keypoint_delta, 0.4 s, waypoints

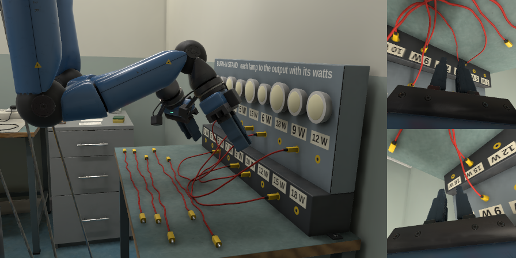R 114 187 766, 54 81 -20, 35 -1 94, 21. L 6 231 1036, 43 82 38, -66 0 75, 21. Base. Camera 361, 1 20 98, 100 -3 0

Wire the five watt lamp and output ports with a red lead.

R474541487459500462485501446 L486516531442499522462499551 B500500500
